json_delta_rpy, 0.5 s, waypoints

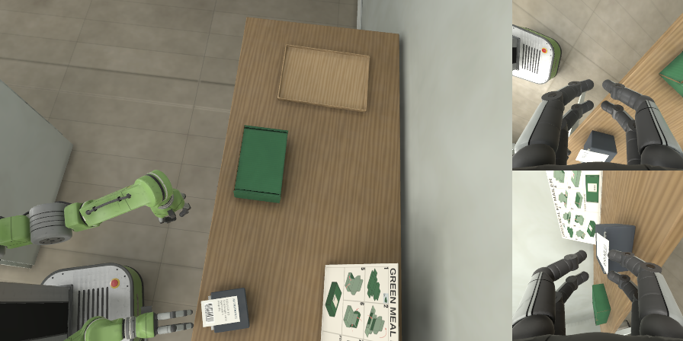R 590 -63 904, 98 1 -20, -20 0 -98, 30, tips 19 -23 147, 18 23 147, -18 23 147, -18 -22 146. L 579 261 959, 2 0 -100, 93 36 2, 12, tips 19 14 147, 18 -14 147, -18 -13 147, -18 14 147. Base. Camera 785 -35 2089, 6 33 -94, 99 -13 1

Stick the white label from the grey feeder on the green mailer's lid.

{"right": {"position": {"x": 40.5, "y": 8.9, "z": -26.6}, "rotation": {"roll": 0.2, "pitch": -3.3, "yaw": 0.4}, "thumb": {"thumb_x": 0.0, "thumb_y": 0.7, "thumb_z": -0.1}, "index": {"index_x": 0.0, "index_y": -1.3, "index_z": -0.5}, "middle": {"middle_x": 0.0, "middle_y": -0.4, "middle_z": 0.0}, "ring": {"ring_x": 0.0, "ring_y": 1.1, "ring_z": -0.2}}, "left": {"position": {"x": -0.3, "y": 0.2, "z": 0.0}, "rotation": {"roll": 0.2, "pitch": -0.1, "yaw": 0.0}, "grip": 0.10, "index": {"index_x": 0.0, "index_y": -0.5, "index_z": 0.2}, "middle": {"middle_x": 0.0, "middle_y": -0.2, "middle_z": 0.1}, "ring": {"ring_x": 0.0, "ring_y": 0.6, "ring_z": 0.1}}, "base": {"forward": -0.1, "left": -0.3, "turn_left": 0.0}}
